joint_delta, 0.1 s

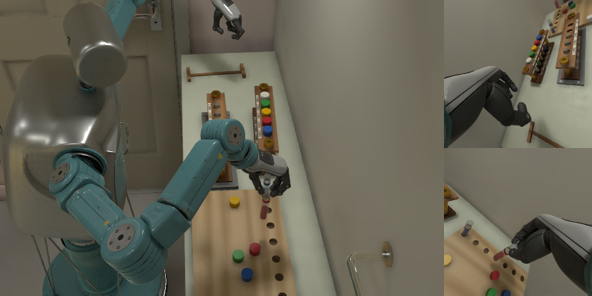R joints 137 59 -98 114 84 -81 55, 533 -263 198, 0 0 -100, 100 0 0, 11, tips 15 35 124, 21 61 126, 4 60 125. L joints 142 75 -101 100 113 -77 -13, 498 354 211, 0 0 -100, -76 65 0, 19, tips 17 -23 106, 17 -71 107, 6 -43 75. Torso joints 191. Base. Camera 367 -965 1066, 6 70 -72, 100 -8 0

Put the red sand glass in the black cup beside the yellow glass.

R517432528507525462571489t503513496i499489496m500497499 L500500500500500500500499t501500500i500500500m500500500 B500500500
